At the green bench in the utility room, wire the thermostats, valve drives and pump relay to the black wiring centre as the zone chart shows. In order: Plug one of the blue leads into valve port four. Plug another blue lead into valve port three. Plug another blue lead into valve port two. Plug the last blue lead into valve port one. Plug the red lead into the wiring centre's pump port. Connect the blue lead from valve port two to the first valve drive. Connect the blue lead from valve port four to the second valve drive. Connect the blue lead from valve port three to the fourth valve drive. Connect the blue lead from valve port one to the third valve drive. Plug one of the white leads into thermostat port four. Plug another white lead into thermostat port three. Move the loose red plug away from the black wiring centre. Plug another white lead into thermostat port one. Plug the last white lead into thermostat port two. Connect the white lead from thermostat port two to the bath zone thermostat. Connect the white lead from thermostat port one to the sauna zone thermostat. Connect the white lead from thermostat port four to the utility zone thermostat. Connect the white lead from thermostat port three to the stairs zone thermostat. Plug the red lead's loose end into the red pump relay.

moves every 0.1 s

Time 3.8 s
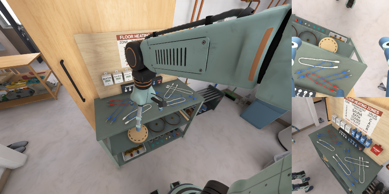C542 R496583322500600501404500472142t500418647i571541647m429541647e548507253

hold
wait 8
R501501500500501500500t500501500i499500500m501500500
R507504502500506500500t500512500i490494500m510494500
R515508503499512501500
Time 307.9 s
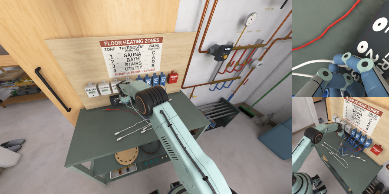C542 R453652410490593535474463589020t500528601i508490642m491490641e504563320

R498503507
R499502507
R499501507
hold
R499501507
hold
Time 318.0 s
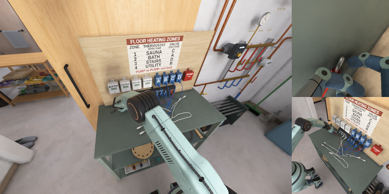C542 R447668407494581559492441580032t500529602i519511632m481512632e496566316

R502500482500495500500
R502500482499495500500
R502500482499495500500
R503500482500495500500
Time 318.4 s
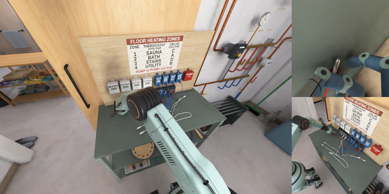C542 R448668398489581558485441579032t500528602i519511632m481512632e497559313

R502496487500496500500
R500487495
R500481499
R501479498
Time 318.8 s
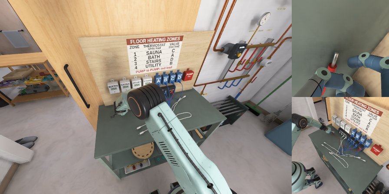C542 R448663395487581558482441579032t500529602i519511632m481512632e499554311

R501485497
R500492498
hold
hold
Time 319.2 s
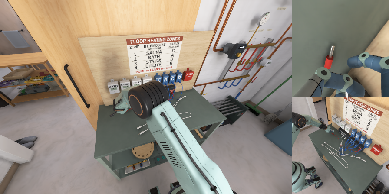C542 R449659394487581557482441579032t500528603i519511632m481512632e500551309

hold
B500502500
B500508500
B500515500
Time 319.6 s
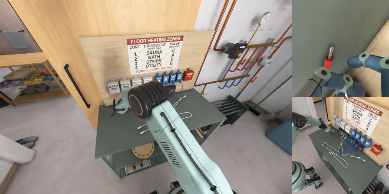C542 R448659394486581557482441579032t500529602i519511632m481512632e500551309

B500521500
B500527500
B500531500
B500532500
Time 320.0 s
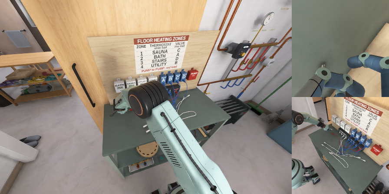C542 R448659394487581557482441579032t500528603i519511632m481512632e502551310

B500532500
B500530500
B500526500
B500521500
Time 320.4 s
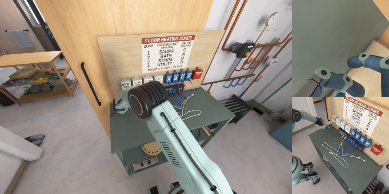C542 R449659394487581557482441579032t500529602i519511632m481512632e502551310

R501500500 B500515500
hold
hold
hold
